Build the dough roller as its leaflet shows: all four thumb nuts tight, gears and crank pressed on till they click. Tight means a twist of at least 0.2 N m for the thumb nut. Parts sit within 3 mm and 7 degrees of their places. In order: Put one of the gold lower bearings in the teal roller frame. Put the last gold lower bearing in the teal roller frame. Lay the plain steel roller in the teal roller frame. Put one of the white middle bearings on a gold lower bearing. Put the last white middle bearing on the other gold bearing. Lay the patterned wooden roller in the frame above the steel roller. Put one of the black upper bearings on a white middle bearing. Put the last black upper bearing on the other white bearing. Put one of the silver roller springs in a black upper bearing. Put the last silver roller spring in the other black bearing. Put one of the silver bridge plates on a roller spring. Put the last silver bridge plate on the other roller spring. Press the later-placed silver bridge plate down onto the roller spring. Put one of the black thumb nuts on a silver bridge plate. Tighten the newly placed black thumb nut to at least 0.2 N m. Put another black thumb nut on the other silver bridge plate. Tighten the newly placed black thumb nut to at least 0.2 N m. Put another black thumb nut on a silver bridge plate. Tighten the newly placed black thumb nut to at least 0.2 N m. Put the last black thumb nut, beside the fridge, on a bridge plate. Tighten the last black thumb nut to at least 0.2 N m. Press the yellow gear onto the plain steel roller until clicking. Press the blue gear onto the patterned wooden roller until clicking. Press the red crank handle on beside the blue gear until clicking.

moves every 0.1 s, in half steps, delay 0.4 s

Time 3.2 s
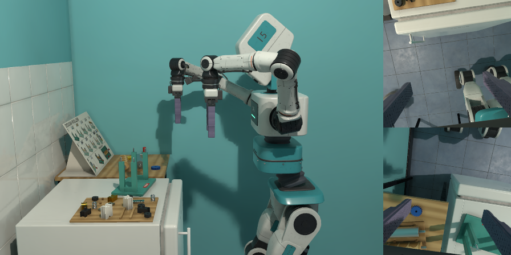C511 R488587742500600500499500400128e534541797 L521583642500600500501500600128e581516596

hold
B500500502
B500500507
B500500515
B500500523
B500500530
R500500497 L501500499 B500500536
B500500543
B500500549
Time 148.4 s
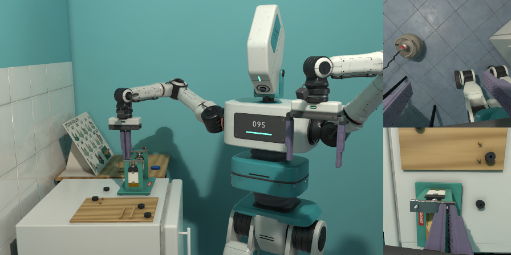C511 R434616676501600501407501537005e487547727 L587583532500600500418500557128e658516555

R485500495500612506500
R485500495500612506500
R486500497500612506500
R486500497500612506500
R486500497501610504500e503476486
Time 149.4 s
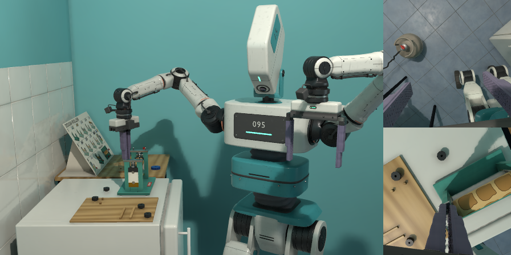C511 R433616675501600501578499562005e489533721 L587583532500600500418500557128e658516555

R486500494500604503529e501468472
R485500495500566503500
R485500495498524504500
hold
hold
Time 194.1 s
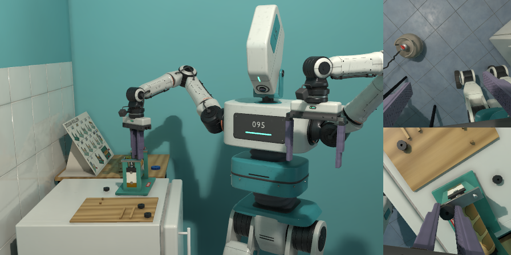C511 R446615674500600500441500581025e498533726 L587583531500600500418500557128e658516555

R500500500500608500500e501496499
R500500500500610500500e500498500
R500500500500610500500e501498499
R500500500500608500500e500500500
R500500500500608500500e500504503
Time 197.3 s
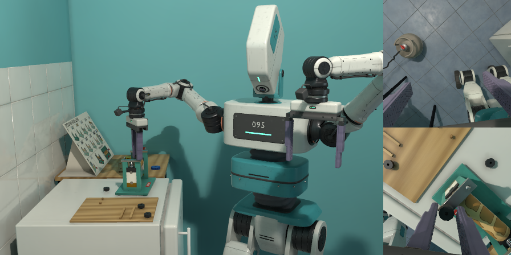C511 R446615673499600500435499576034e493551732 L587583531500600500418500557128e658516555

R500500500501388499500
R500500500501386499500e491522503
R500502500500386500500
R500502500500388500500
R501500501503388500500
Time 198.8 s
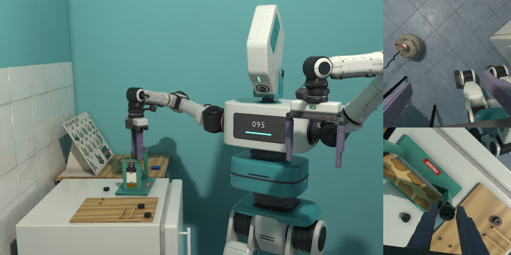C511 R446615674500600500554500416034e489563733 L587583531500600500418500557128e658516555

hold
hold
hold
R499500501500548500500e500500500
R499500501500596500500
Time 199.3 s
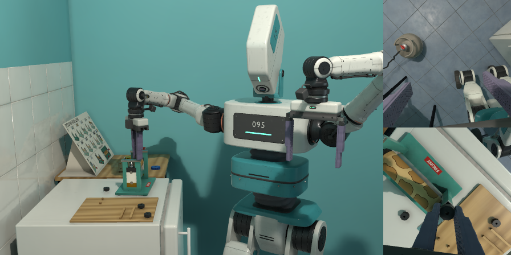C511 R446615673500600500554500416025e489563733 L587583531500600500418500557128e658516555

R499500501500610500500
R499500501500612500500e504490502
R499500501500614500500
R499500501500614500500
R499500501500612500500
R499500501500612500500e506486500
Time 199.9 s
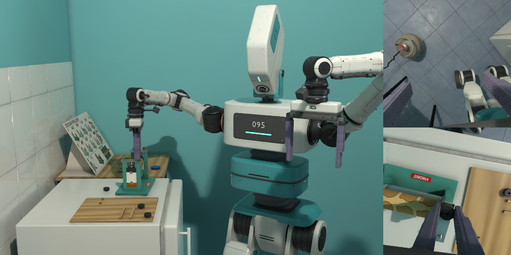C511 R446615674500600500490500400025e490562733 L587583531500600500418500557128e658516555

R499500501500614503500
R499500501500614503500
R499500501500612500500
R499500501500612500500e504486499
R499500501500614503500
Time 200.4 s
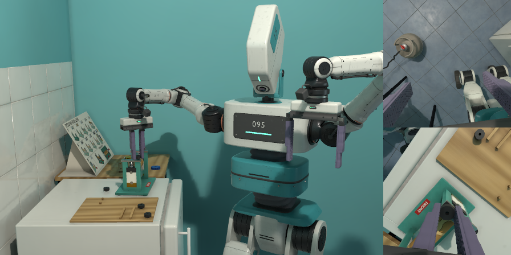C511 R446615674500600500408500461025e491558733 L587583531500600500418500557128e658516555

R499500501500614503500
R499500501500612500500
R499500501501612501500
R499500501500614503500e509476495
R499500501500614503500
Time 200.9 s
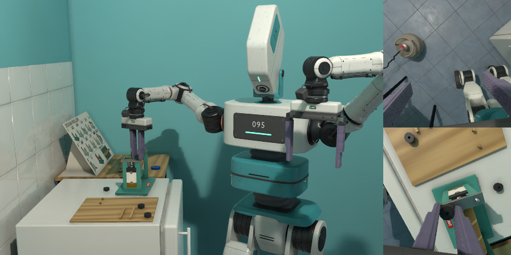C511 R446615674500600500430500571025e493551732 L587583531500600500418500557128e658516555

R499500501501612501500
R499500501500612500500
R499500501500614500500e510470490
R499500501501614501500
R499500501501614501500e509468486
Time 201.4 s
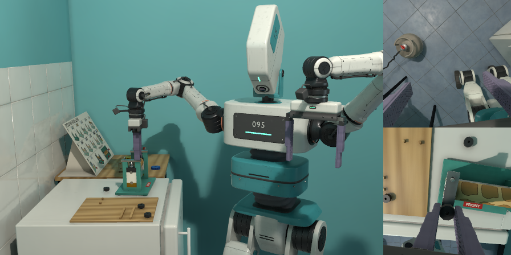C511 R446615674500600500518500598025e495545731 L587583531500600500418500557128e658516555

R500500503500612500500
R500500503500612500500
R499500501501606501515
R499500501501566501509e506478489
R500500503500522500500
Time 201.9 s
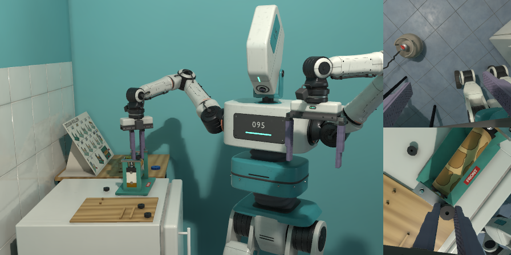C511 R446615673500600500598500520025e497535727 L587583531500600500418500557128e658516555

hold
hold
hold
hold
hold
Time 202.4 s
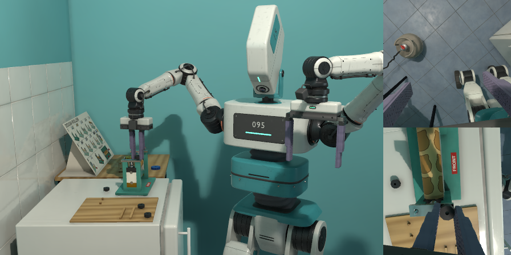C511 R446615674500600500595500470034e499530724 L587583531500600500418500557128e658516555

R500500500500454500500
R500500500500408500500
R500500500500392500500
R500500500501392501500
R499500499501392501500e488538517
R500500500501390499500
R500500500501390499500
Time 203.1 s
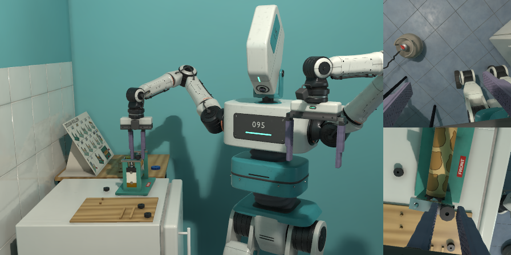C511 R446615674500600500599500515034e498535727 L587583531500600500418500557128e658516555

R500500500500392500500
R500500500500392500500e494532511
R500500500500390500500
R500502500500390500500
R500500500501392501500
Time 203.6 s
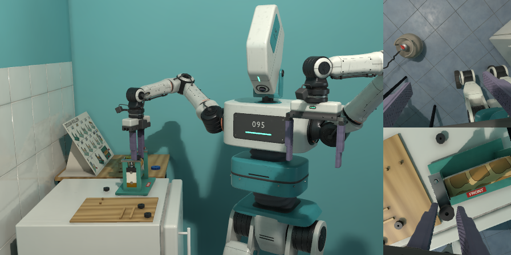C511 R446615674500600500537500593034e495544730 L587583531500600500418500557128e658516555

R501500499501392501500e493524504
R500500500501392499500
R497500500501392499500
R500500500500390500500e494522503
R501500499500390500500
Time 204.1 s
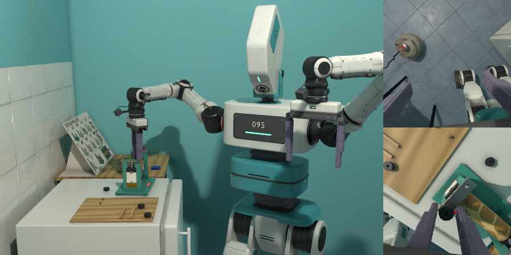C511 R446615674499600500438499578034e494551732 L587583531500600500418500557128e658516555

R500500500500392500500
R500500500500392500500
R500500500503390500500e490522501
R500500500503390500500
R500500500501392499500
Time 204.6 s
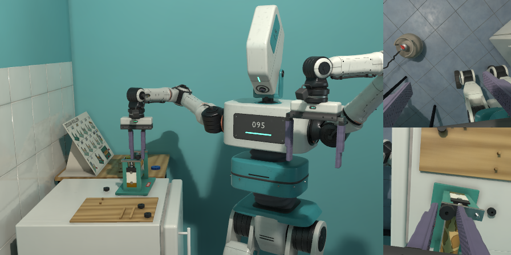C511 R446615673499600499401499485034e492556733 L587583531500600500418500557128e658516555

R500502500500392500500
R500500500500398500466e493518498
R500500500500438500500
R500500500500480500500
hold
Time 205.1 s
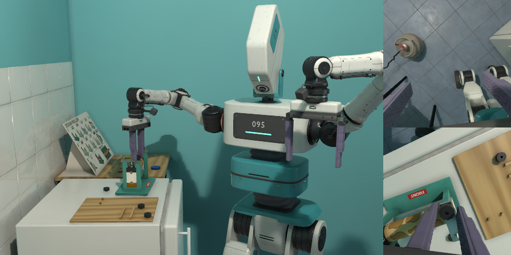C511 R446615674500600500463500407034e490561733 L587583531500600500418500557128e658516555

hold
hold
R500500500500546500500
R500500500500592500500
R500500500500608500500
R500500500500610500500e501490499
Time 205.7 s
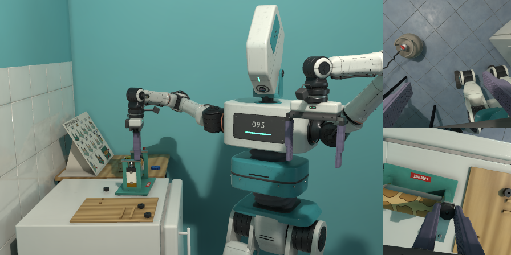C511 R446615674500600499501499400025e490563733 L587583531500600500418500557128e658516555

R500500500500610500500
R500500500500608500500
R500500500500608500500
R500500500500610500500
R500500500500610500500e504486499
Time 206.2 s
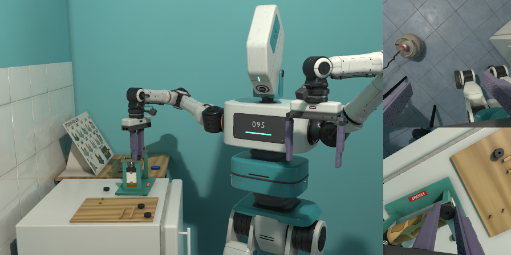C511 R446615674499600500424500435025e491559733 L587583531500600500418500557128e658516555

R500500500500608500500
R500500500500608500500
R500500500501610501500
R500500500501610501500e506482497
R500500500501610501500
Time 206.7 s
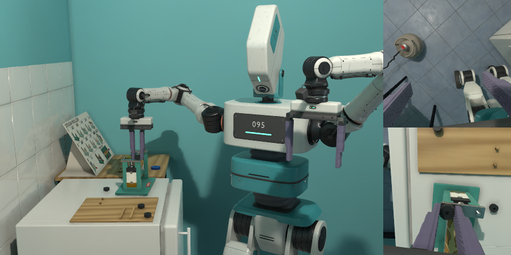C511 R446615674500600500406500533025e492553732 L587583531500600500418500557128e658516555

R499500501501610501500
R499500501501608501500
R499500501501608501500e505476493
R499500501501610501500
R499500501501610501500
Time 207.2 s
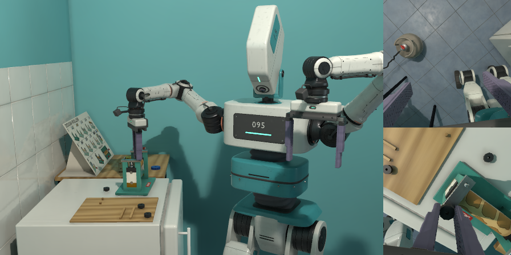C511 R446615674500600500482500598025e494547731 L587583531500600500418500557128e658516555

R499500501501610501500
R499500501501610501500e510470488
R499500501501608501500
R499500501501608501500
R499500501501602501515
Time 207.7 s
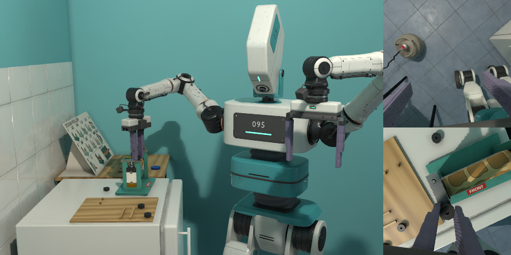C511 R446615673501600500576499565025e496539728 L587583531500600500418500557128e658516555

R499500501501564501509e505482490
hold
hold
hold
hold
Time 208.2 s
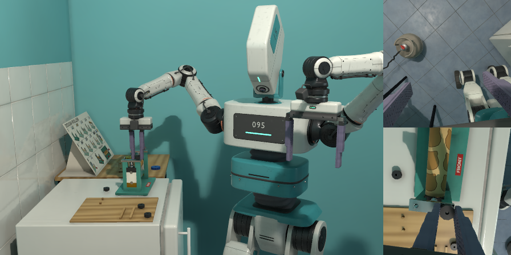C511 R446615673501600500596499473025e498531724 L587583531500600500418500557128e658516555

R500500500500500500500
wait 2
R501500501500454500500
R501500501500406500500
R500500500500392500500
R499502499500392500500
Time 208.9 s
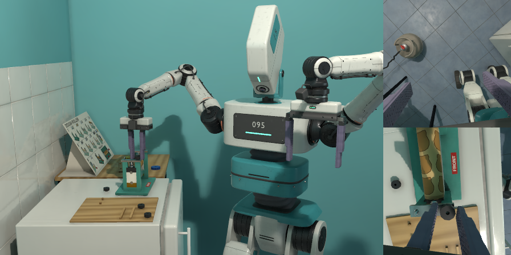C511 R446615673500600500595500469034e498531724 L587583531500600500418500557128e658516555

R501500499500390500500e490538515
R500500500500390500500
R500500500501392501500
R500500500501392501500
R500500500500392500500e491530508
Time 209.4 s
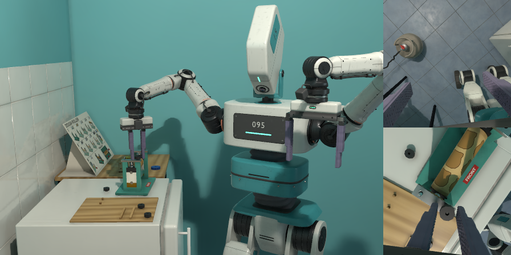C511 R446615674500600500590500544034e497538728 L587583531500600500418500557128e658516555

R500500500501390499500
R499500501500390500500
R500500500500392500500
R500500500500392500500e490528504
R500502500500390500500
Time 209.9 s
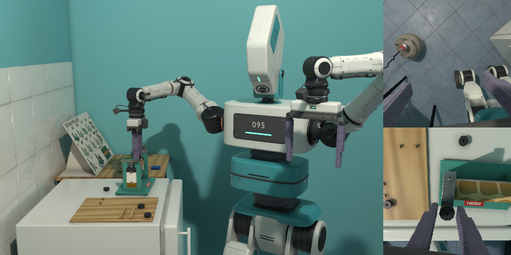C511 R446615673500600500496500600034e494548731 L587583531500600500418500557128e658516555

R500500500500390500500
R501500499501392499500
R500500500500392500500
R499500501500392500500e494522503
R500500500501392501500
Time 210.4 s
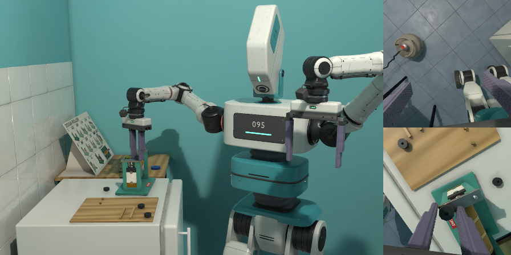C511 R446616674499600500411500546034e493554733 L587583531500600500418500557128e658516555

R501500499500390500500
R500500500500390500500
R501500501501392499500e493520501
R501500501503392500500
R500500500500398500466
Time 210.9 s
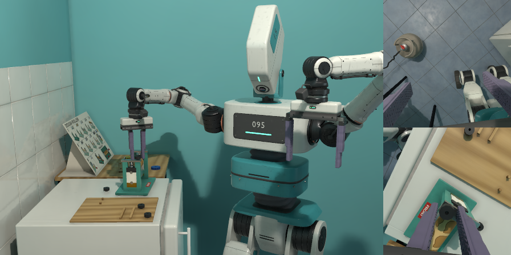C511 R446615674499600499415499447034e491559733 L587583531500600500418500557128e658516555

R500500500500436500500
hold
hold
hold
hold
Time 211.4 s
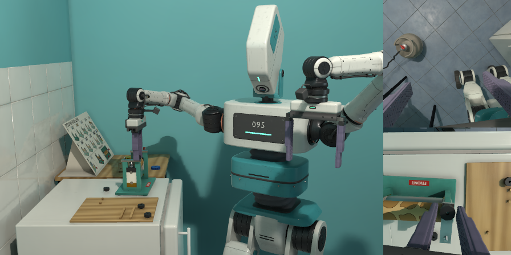C511 R446615674500600499497499400034e490562733 L587583531500600500418500557128e658516555

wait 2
R500500500500546500500
R500500500500592500500e501492499
R500500500500608500500
R499500501500610500500
R499500501500610500500e501488499
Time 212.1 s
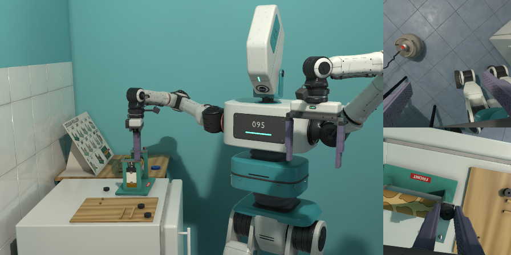C511 R446615674500600499495499400025e490561733 L587583531500600500418500557128e658516555

R499500501500608500500
R499500501500608500500
R499500501500610500500
R499500501500610500500e503484497
R499500501500610500500
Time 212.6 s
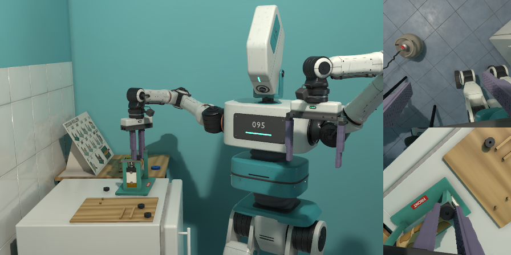C511 R446615674499600500417499444025e491559733 L587583531500600500418500557128e658516555

R499500501500610500500
R499500501500608500500
R499500501500608500500e504482496
R499500501500610500500
R499500501500610500500
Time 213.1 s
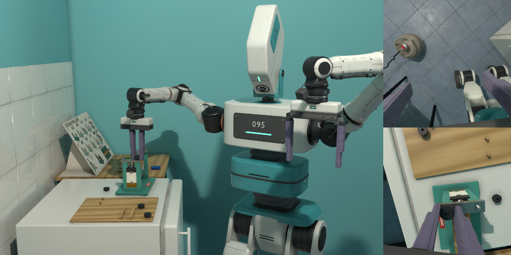C511 R446615674499600500415499553025e493552732 L587583531500600500418500557128e658516555

R499500501500610500500
R499500501500610500500e509476495
R499500501500610500500
R499500501501608501500
R499500501501608501500e509472492
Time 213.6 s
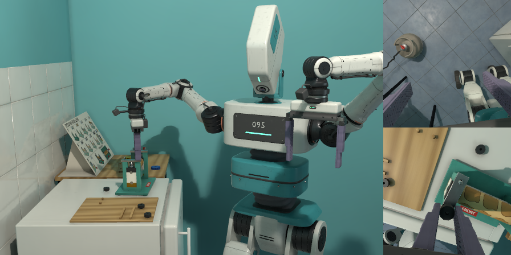C511 R446616674500600501503499600025e494546731 L587583531500600500418500557128e658516555

R499500501500610500500
R499500501500610500500
R499500501501610501500
R499500501500602500515e509468483
R500500503500562500509
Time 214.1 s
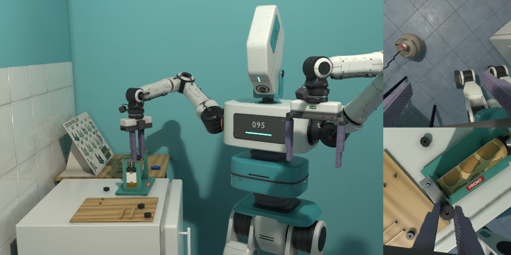C511 R446616674501600500588499548025e496538728 L587583531500600500418500557128e658516555

hold
hold
R500500500500500500500
hold
hold
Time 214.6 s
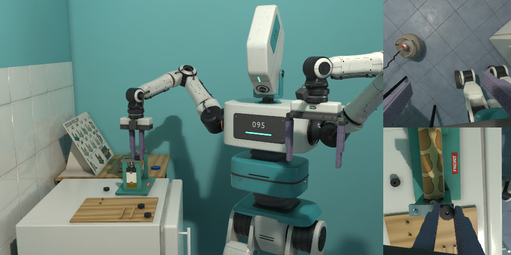C511 R446616674501600500595499469032e498532725 L587583531500600500418500557128e658516555

hold
R500500500500454500500
R501500499500406500500
R500500500500392500500e487540518
R500502500501392501500
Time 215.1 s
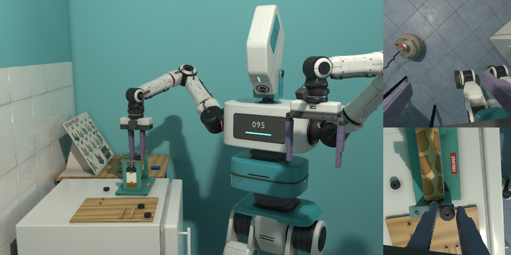C511 R446616674501600500595499469034e498531725 L587583531500600500418500557128e658516555

R500502500501392501500
R500500500501390499500
R500500500501390499500e487532509
R500500500500392500500
R500500500500392500500
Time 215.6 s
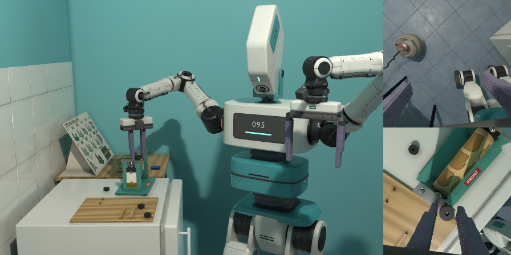C511 R446616674500600500579500561034e496540729 L587583531500600500418500557128e658516555

R500500500500390500500
R500500500500390500500e494526505
R500500500500392500500
R500500500501392499500
R499500499501390499500e489524502
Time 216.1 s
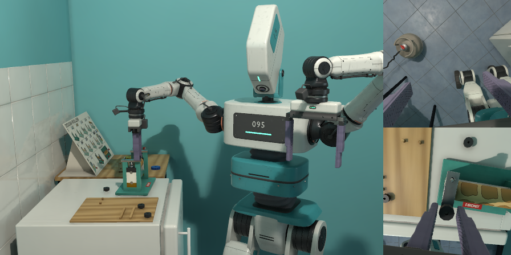C511 R446616674500600501486499599034e494548731 L587583531500600500418500557128e658516555

R499500499500390500500
R500500500500392500500
R501500501500392500500
R500500500500392500500e493524501
R500500500500392500500
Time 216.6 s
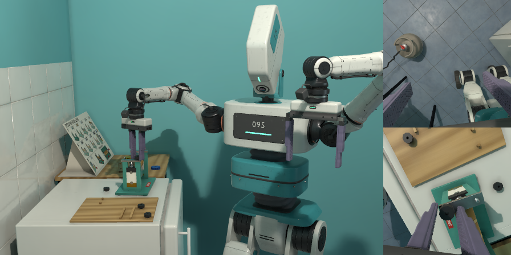C511 R446616673499600500407499537034e492554733 L587583531500600500418500557128e658516555

R500502500501390499500
R500500500501390499500
R500500500500392500500
R500500500500392500500e494518500
R500500500500398500466
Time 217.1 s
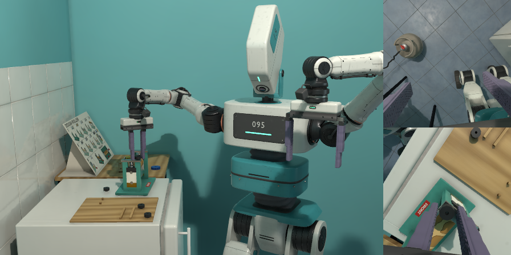C511 R446616674499600500421499438034e491559733 L587583531500600500418500557128e658516555

R500500500500436500500
hold
hold
hold
R500500500
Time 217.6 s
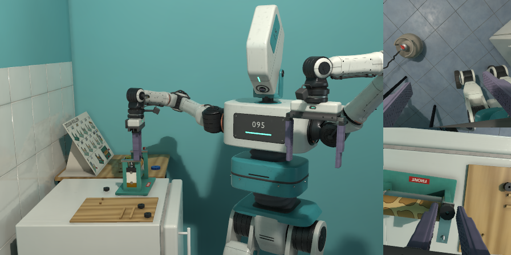C511 R446616674500600499499499400034e490563733 L587583531500600500418500557128e658516555

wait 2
R500500500500544500500
R500500500500590500500e501492499
R500500500500604500500
R500500500500604500500
R500500500500606500500
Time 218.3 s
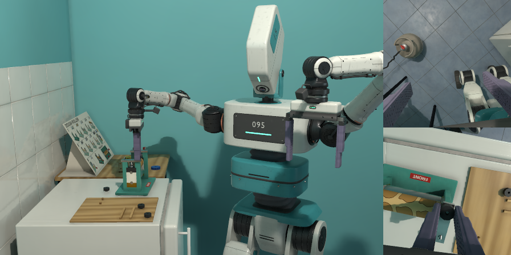C511 R446616674500600499495499400025e490562733 L587583531500600500418500557128e658516555

R500500500500606500500e501488499
R500500500500606500500
R500500500500606500500
R500500500500606500500e503484497
R500500500500606500500
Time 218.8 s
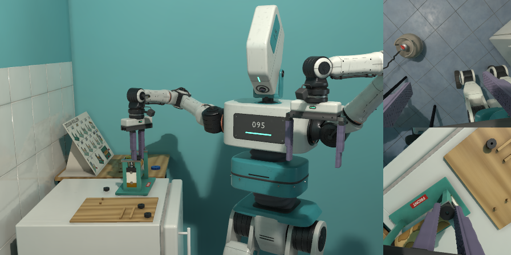C511 R446616674499600500419499441025e491558733 L587583531500600500418500557128e658516555

R500500500500604500500
R500500500500604500500e503484497
R500500500501606501500
R500500500501606501500
R500500500501606501500
